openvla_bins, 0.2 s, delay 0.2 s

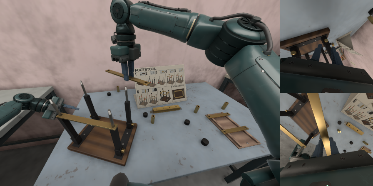R -47 -70 400, 1 83 56, 60 -45 66, 21. L -371 112 542, 79 35 51, 19 -92 34, 31. Base. Head -10 34. Camera 502, 0 -83 -56

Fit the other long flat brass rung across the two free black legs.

103 133 129 129 105 113 1 128 128 128 128 128 128 72 128 128 128 128 128
